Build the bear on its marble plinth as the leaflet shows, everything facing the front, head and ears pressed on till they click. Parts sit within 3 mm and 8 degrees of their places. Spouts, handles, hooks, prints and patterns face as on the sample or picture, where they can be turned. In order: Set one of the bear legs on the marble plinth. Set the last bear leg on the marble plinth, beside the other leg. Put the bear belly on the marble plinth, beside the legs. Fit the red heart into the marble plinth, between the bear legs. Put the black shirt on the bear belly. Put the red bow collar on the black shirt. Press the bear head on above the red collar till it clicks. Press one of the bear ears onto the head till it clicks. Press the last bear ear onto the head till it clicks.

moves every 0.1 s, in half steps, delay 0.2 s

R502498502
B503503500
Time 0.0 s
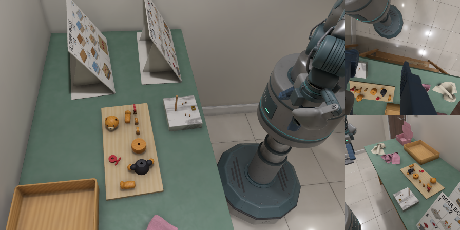C550 R599666380501600501507501400090e642557452

B511512500
B522525500
B532536500
B539542500
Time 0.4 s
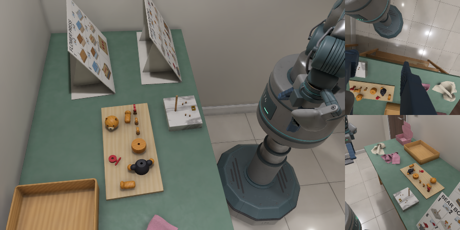C550 R596665376500600500507500400090e638557447

B541544500
B538542500
B531535500
B522524500
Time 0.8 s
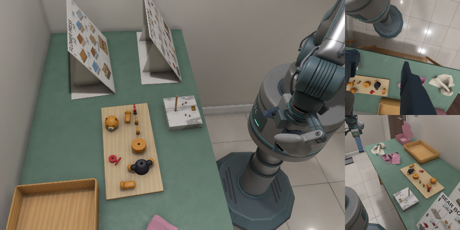C550 R580666357501600501507501400090e624557429

B511512500
hold
hold
hold
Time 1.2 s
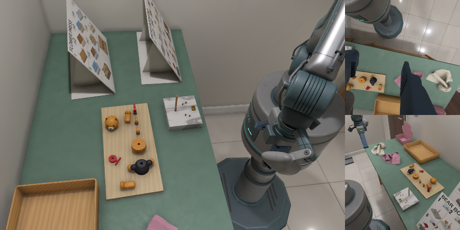C550 R576666350501600501507501400090e619557423

hold
hold
hold
hold
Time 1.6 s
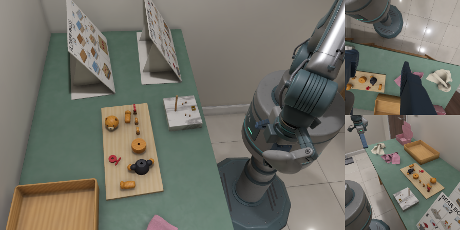C550 R576666350501600501507501400090e618557422

R486508505500506500474
R463520507500512500500
R433538512500522500500
R413550517500530500500
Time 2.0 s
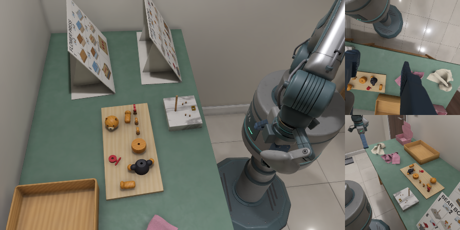C550 R572668351501600501504501400069e617557421

R400556520500536502500
R395556518498538502500
R396556519498538502500
R396556518500540502500
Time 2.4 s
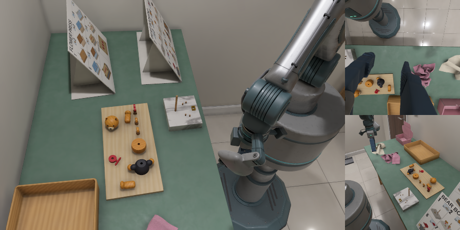C550 R553679354502600501481501402064e605562413

R397554517501540502500
R398552516499542503500
R402548515500542504500
R404546515500542504500
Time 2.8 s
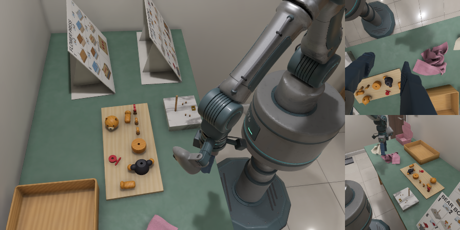C550 R533690357502600500454501411064e590569407

R405546513499540503500
R403548515500542503500
R399550516500542503500
R398552518500540503500
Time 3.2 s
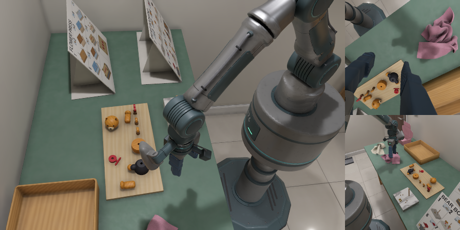C550 R513700359501600500431501428064e576579404

R396554517500540503500
R396556515500538503500
R397558517499538502500
R399560518499536502500
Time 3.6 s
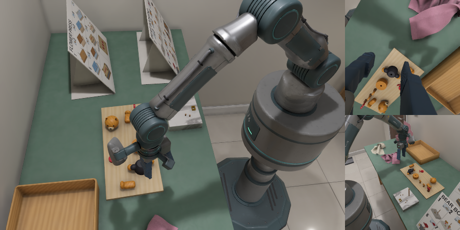C550 R492712362501600500414501449064e561593402

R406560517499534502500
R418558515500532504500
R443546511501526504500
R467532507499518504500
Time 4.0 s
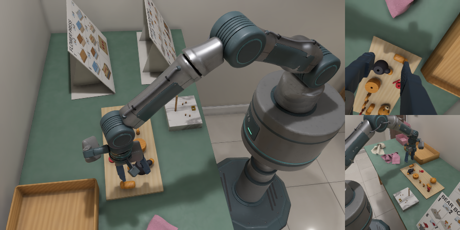C550 R473725366501600500404501472064e548612402

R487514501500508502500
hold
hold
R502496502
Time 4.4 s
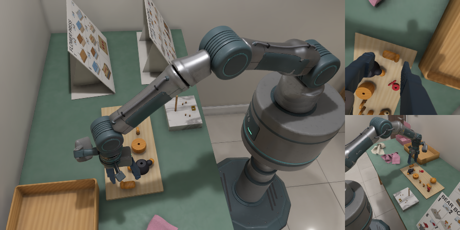C550 R468729366500600500402500479064e545618401

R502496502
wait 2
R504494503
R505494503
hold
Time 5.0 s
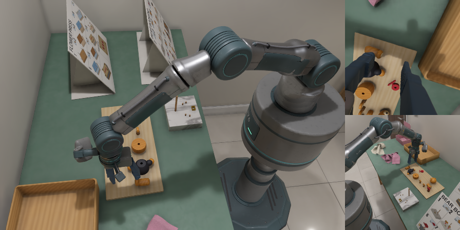C550 R468729366500600501402500479064e545618401

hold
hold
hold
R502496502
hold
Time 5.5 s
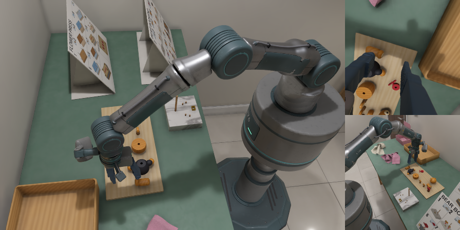C550 R469729366500600501402500479064e545617402

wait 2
R519496508500504500500
R536496511500506500500
R556496515498508500500
R565498514498508498500
R557500513500508498500
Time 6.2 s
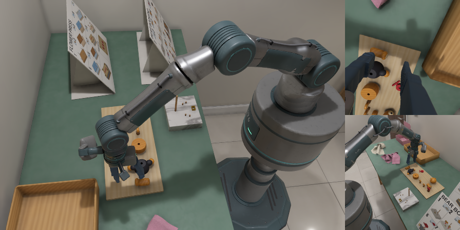C550 R474729368500600500402500483064e547612402

R539500508500506498500
R519500507
hold
hold
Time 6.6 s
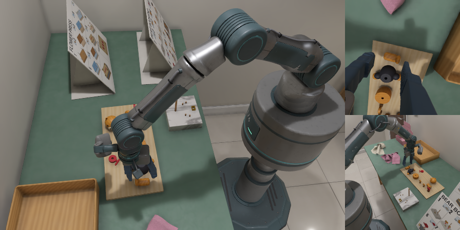C550 R483729369501600500401501487064e551606403

hold
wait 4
R504504501
R504512499502500500500
R504524499
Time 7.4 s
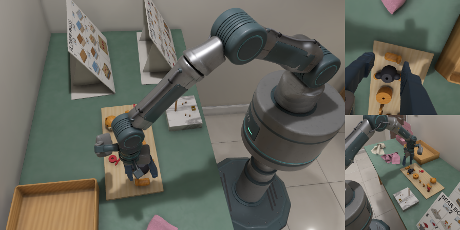C550 R483729370501600500401501487064e550606403

R502532500
R502536502
R502536502
R500530502
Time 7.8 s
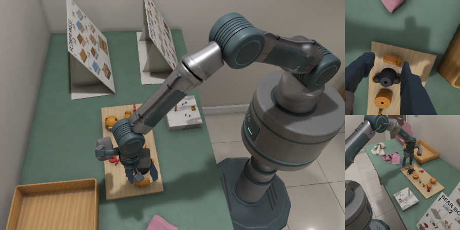C550 R483735369501600501401502487064e549610401

R502524502
R504516503
R506510503
hold
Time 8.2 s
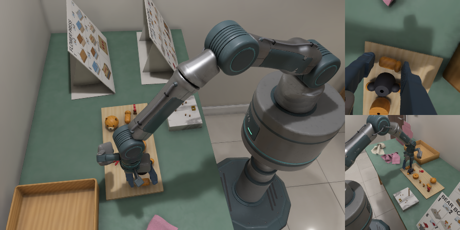C550 R483742369501600501401502487064e547614400

hold
hold
R502498502500500500460
R502498502500500500460
R502496502500500500460
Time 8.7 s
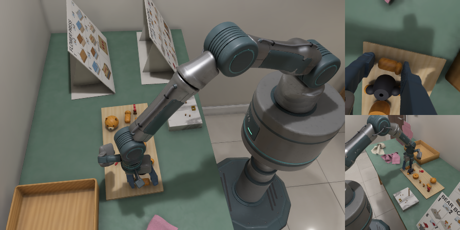C550 R484743369501600501401501487064e547614400

R502496502500500500460
R502496500500500500490
R502498500500500500490
R502496502498500502490
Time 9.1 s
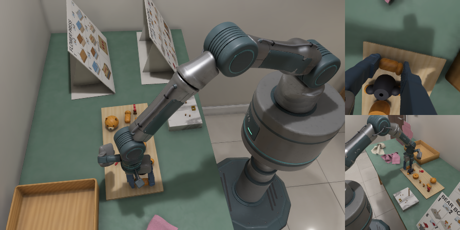C550 R484743369501600501401502487051e547614400

hold
R502496502500500500500
hold
hold
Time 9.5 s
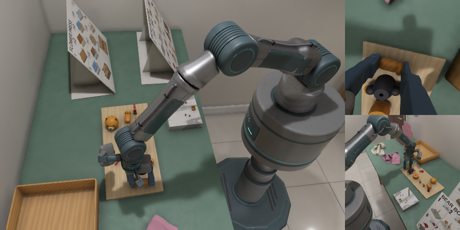C550 R483743369501600501401501487051e547614401

hold
hold
R504478503500494500500
R505458505500484500500
R512434514500464502500
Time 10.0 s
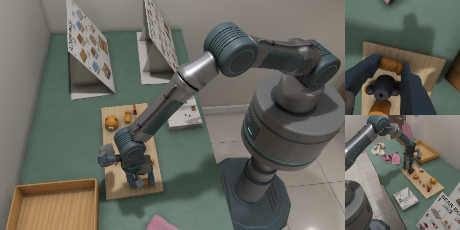C550 R484742369501600501401502486051e547614400

R524424527500446500500
R539426543500434500500
R553438558501430498500
R567456570500430500500
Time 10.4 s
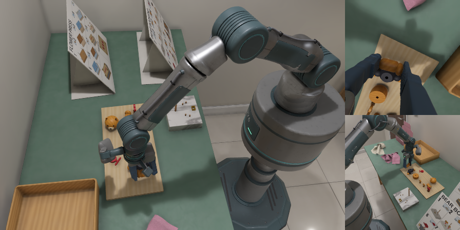C550 R488729374500600501411501454051e553601404

R575470578500430500500
R584484581501430498500
R585494582501428499500
R585502579502428499500
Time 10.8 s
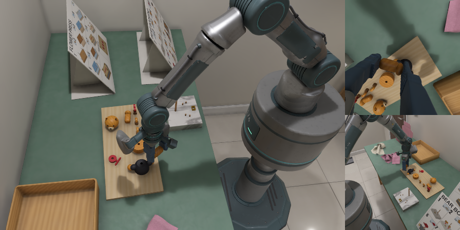C550 R502722388499600500443500418051e562586413

R584506578502430499500
R581508574502430499500
R577510574502428500500
R573512572502428500500
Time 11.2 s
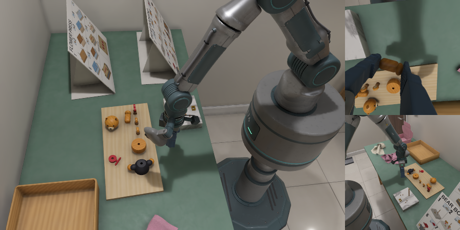C550 R518723403499600500489500401051e568578420

R567514573502430500500
R562514574502430498500
R554512575502428499500
R545510575503428499500
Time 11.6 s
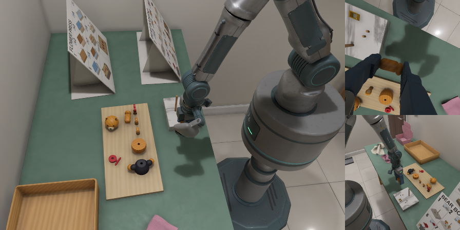C550 R532726418499600500538500407051e571575427

R537508576502430501500
R528506576500430500500
R520506577501430499500
R511506576502432499500
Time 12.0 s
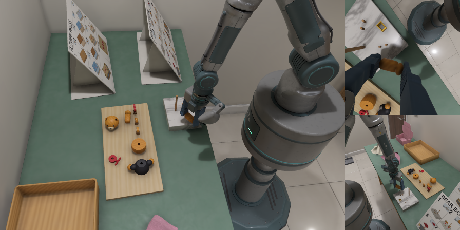C550 R539728433499600499577500436051e571573436

R506508569503438501500
R501512553503454501500
R501514533502470499500
R500510515502484499500
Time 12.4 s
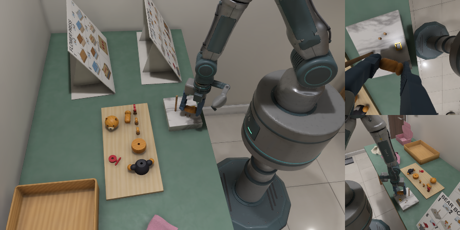C550 R541731446499600498596500472051e569575445

hold
hold
hold
hold
